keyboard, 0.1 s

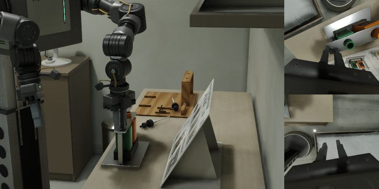R -319 490 1335, 18 96 -22, 3 -23 -97, 30. L -84 579 1533, 0 100 0, 71 0 70, 17. Camera 733, 0 29 96, 100 1 0

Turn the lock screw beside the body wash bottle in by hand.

L> x17
